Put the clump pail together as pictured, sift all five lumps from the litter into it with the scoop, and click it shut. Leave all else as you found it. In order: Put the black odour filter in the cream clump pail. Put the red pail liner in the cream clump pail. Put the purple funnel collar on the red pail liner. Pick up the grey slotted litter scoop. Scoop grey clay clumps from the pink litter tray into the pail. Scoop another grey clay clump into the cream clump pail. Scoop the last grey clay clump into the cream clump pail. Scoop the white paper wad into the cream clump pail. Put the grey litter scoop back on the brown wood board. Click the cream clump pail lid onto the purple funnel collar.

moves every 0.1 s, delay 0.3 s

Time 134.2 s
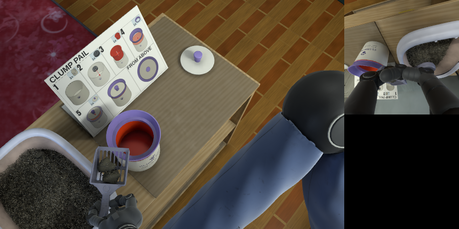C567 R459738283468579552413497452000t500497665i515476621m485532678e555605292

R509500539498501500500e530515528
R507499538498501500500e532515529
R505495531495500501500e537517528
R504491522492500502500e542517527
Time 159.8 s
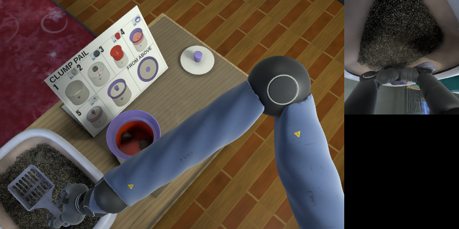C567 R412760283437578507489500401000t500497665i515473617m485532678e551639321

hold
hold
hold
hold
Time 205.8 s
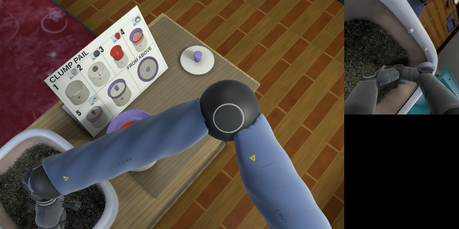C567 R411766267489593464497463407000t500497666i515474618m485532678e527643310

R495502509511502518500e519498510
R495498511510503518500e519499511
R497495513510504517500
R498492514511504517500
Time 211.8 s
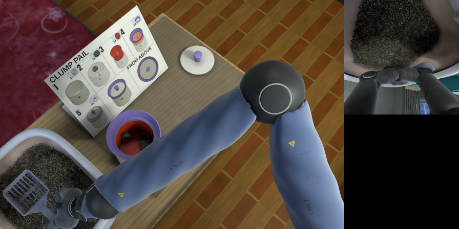C567 R408760281437577508489502401000t500496665i515474617m485531678e546634315

R497501487495500493500
R514499505494500493500
R514497508
hold
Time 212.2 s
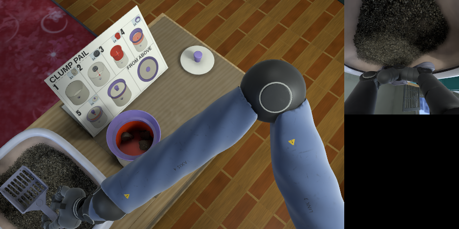C567 R408760282435575510489503401000t500496665i515474617m485531678e547635316

hold
hold
R499499498
hold
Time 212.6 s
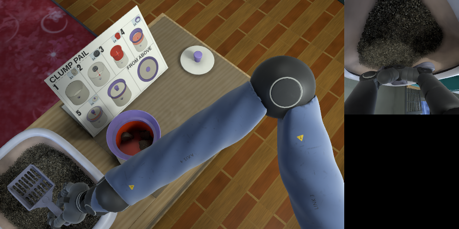C567 R412760284437577507489500401000t500496665i515474617m485531678e551635318

hold
hold
hold
hold
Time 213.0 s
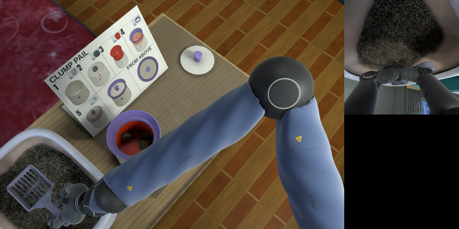C567 R412760284437577507489500401000t500496665i515474617m485531678e551635317

hold
hold
hold
hold
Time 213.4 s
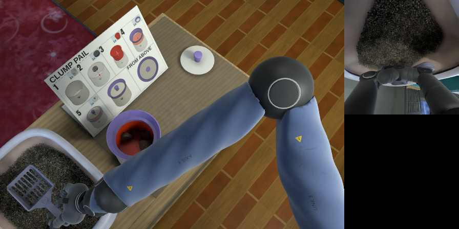C567 R411760284437577507489500401000t500496665i515474617m485531678e550635317

hold
hold
hold
hold
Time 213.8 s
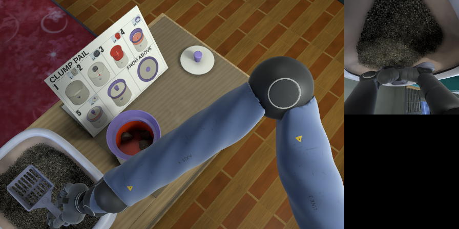C567 R412760284437577507489500401000t500496665i515474617m485531678e550635317

hold
hold
hold
hold
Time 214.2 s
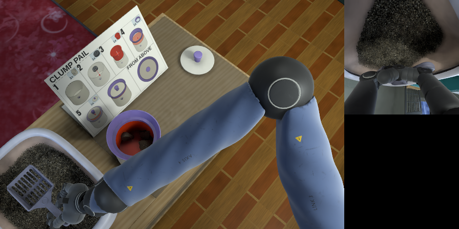C567 R412760284437577507489500401000t500496665i515474617m485531678e550635317

R498492496496499494500
R496485493491498488500e495492493
R495480492489498485500
R495481491489498484500
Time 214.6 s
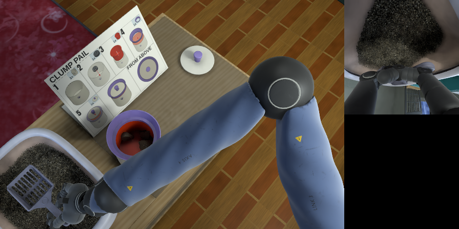C567 R412760283438578506490500401000t500496665i515474617m485531678e550635317

R496482492489498484500
R495481492488498485500
R495482492488498485500
R495482492489497484500e476501487
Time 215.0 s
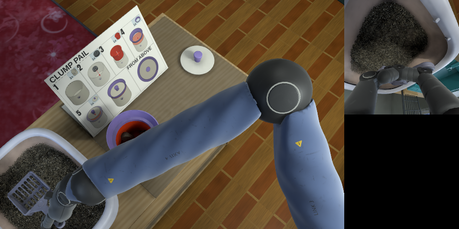C567 R410753280455589492491486401000t500496665i515474617m485531678e548632314

R495482491489497485500e473501484
R495482491489498485500
R495483491488498485500
R495484492488497484500
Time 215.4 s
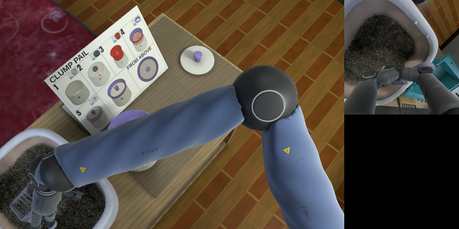C567 R408745277478594473489470405000t500496665i515474617m485531678e538631308

R495485492489497484500
R494486491490498485500
R495490491491498487500
R495498493492498490500
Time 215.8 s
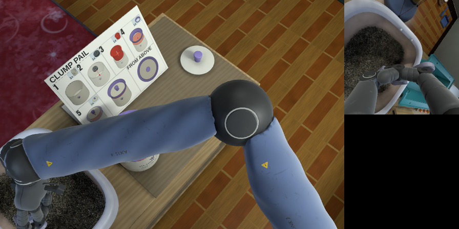C567 R407739274499590457484458411000t500496665i515474617m485531678e525633301

R495512495495498494500
R495525497
R496531498501499502500
R497530500503499505500
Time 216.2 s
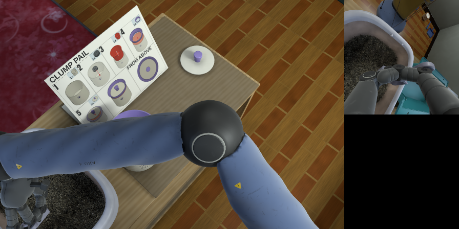C567 R405737271511585448479451415000t500496665i515474617m485531678e516635295

R499527500504500506500
R499523500505500507500
R499522502506501508500
R498523503506501509500e511507515
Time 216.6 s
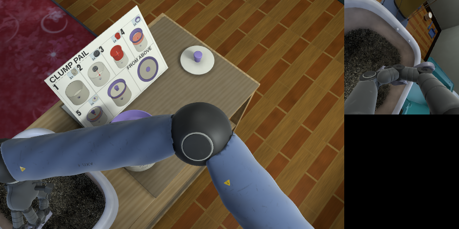C567 R404750271510586449482451414000t500496665i515474617m485531678e513642298

R497522504508500512500
R495520506509500515500
R494518508510500516500
R493517510510501515500i500502503
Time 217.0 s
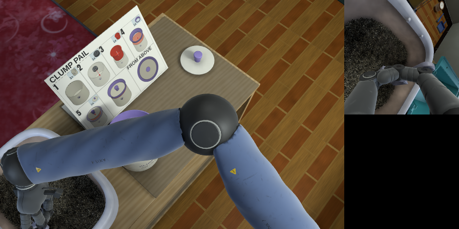C567 R403760273500590456487457411000t500497665i515474617m485531678e517645303

R492516509510501516500i500504505
R493514508511501516500i500505507
R495511507511501517500i500506507e515501511
R496508506511501517500i500505507
